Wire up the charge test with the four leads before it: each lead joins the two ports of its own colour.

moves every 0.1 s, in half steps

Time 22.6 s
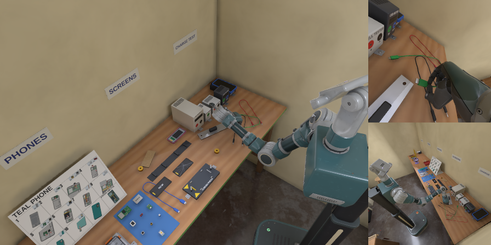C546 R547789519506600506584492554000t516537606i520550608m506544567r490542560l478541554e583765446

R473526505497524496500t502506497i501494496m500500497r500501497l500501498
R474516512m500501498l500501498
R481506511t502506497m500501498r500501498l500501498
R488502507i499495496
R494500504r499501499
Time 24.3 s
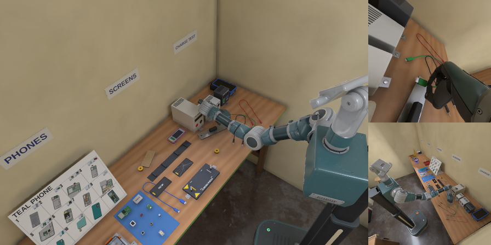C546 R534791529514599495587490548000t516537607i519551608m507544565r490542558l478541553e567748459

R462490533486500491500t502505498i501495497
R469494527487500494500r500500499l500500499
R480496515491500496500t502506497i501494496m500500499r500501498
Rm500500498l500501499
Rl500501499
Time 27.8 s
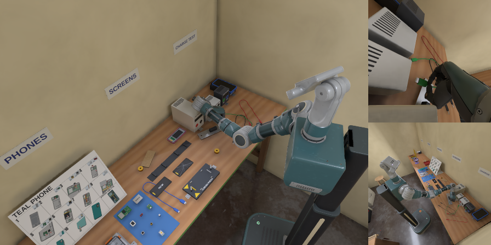C546 R528790533518597487587490549000t516536607i520550608m507544567r490542560l479540554e554753465

hold
R496498503499494502500
R492496507496488505500
R489496510495484506500
R488496512495484506500
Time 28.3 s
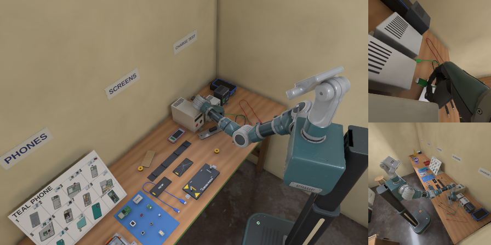C546 R526790535517598486583494556000t516536607i520550608m507544567r490542560l479540554e554752466

R489498508497486507500
R493498506497490505500
R499498502498494504500
hold
hold
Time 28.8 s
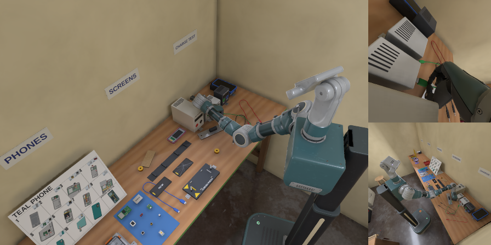C546 R525790537514598485579498561000t516536607i520550608m507544567r490542560l479540554e554752466

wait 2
R494500504501500498500
R489500510502498496500
R489500510
R493498506
R495498502
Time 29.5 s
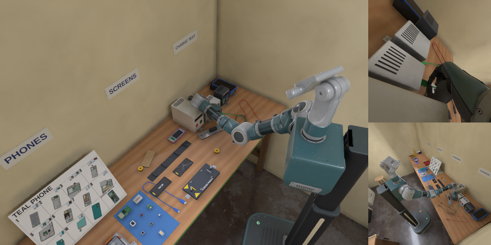C546 R523790539516598485579496562000t516536607i520550608m507544567r490542560l479540554e553750469

R497498501502500501500
R498500499505500504500
R501502498508500511500
R499504497511500514500
R501504498512500512500t502504498m500500501l500500501
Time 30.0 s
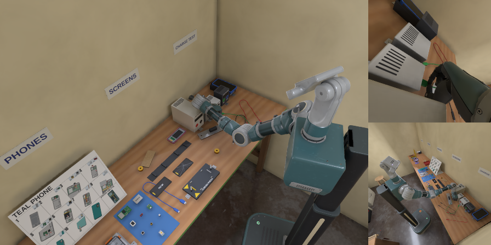C546 R522791539510599490579498562000t516536607i520551609m507544567r490542560l479540554e554752467

R501502498507500508500
hold
Rt502505498i501495497m500500499l500500499
Rt502505497i501495496r500500499
Rt502506497m500500498r500501498l500501498
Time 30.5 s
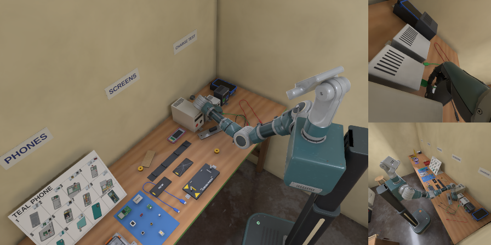C546 R522791539507600493579499562000t516536607i520551609m507544567r490542560l478540554e555753465

Ri500494496m500500497r500501497
Rl501501498
Rm500501498r500501498
hold
R498498499
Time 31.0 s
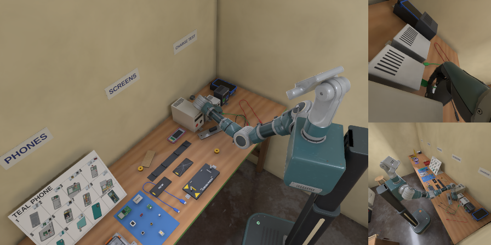C546 R522791539507600493579499562000t516537607i519551608m507545564r490543557l479541552e555753465

R494496504500496500500
R488496507502490501500
R485494508502488501500
R482496509502490501500
R481496511500494500500
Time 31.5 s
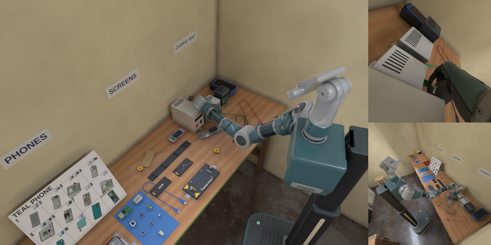C546 R520791541508600494574498567000t515537606i519552609m507545564r490543557l479541552e555753466

R481494511
R482494509
hold
R488496506
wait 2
R500500500t502502499i501496498
